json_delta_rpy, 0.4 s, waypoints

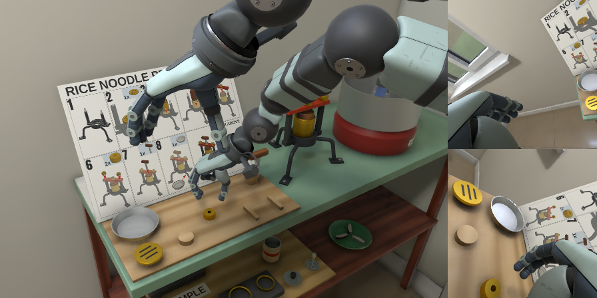R 602 -311 59, 0 0 -100, 100 10 0, 35, tips 12 15 104, 20 63 105, 6 63 105, -9 34 56. L 538 -46 355, 0 0 -100, -100 0 0, 81, tips 13 10 103, 18 -89 104, 3 -89 105, -11 -90 102. Base. Camera 368 321 582, 26 -81 -52, -95 -32 2

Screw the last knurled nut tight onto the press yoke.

{"right": {"position": {"x": 2.4, "y": 4.0, "z": -5.7}, "rotation": {"roll": 0.2, "pitch": -0.2, "yaw": 0.3}, "grip": 0.43, "thumb": {"thumb_x": -0.1, "thumb_y": 0.2, "thumb_z": 0.0}, "index": {"index_x": 0.0, "index_y": 0.1, "index_z": 0.0}, "middle": {"middle_x": 0.0, "middle_y": 0.0, "middle_z": -0.5}, "ring": {"ring_x": 0.0, "ring_y": 0.0, "ring_z": 0.1}}, "left": {"position": {"x": -0.4, "y": -0.2, "z": 0.2}, "rotation": {"roll": 0.0, "pitch": -0.1, "yaw": 0.0}}}
